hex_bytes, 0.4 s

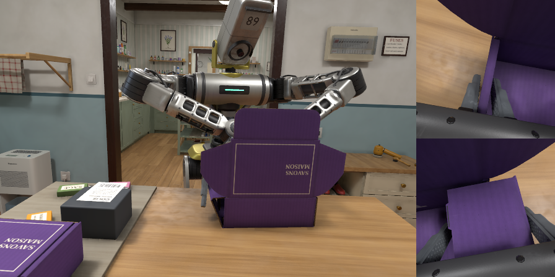R 58 317 664, -7 83 -55, -99 -14 -8, 110. L 272 323 683, 17 83 -53, -98 16 -8, 18. Base. Camera 355, 1 21 98, 100 -3 0

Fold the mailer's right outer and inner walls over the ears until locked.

89C7B7703A9E67295B00D7CF81384F800800800ECE800800800
